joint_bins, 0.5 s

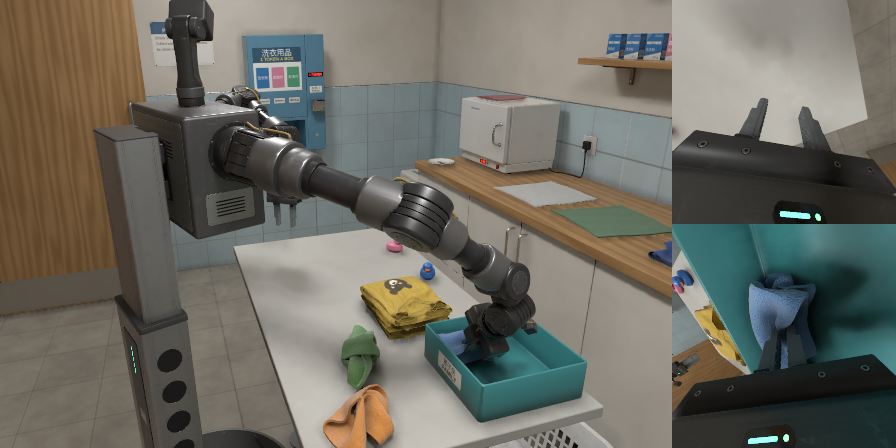R joints 67 72 -111 65 -32 48 -64, 433 -560 850, 21 61 -76, -25 -72 -65, 10. L joints 96 32 -116 123 -68 -8 29, 419 220 941, 0 0 -100, -50 87 0, 44. Torso joints 810. Base. Camera -433 -1229 1533, 56 76 -34, 80 -60 -2

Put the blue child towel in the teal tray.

131 126 121 115 123 132 119 12 128 128 128 128 128 128 128 103 128 128 128 128
